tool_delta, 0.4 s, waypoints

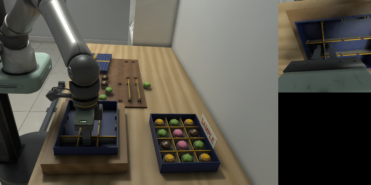R -116 474 492, 0 100 0, -9 0 100, 26. Base. Camera 528, 4 52 85, 100 -8 0

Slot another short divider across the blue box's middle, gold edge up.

R500500490500499500499
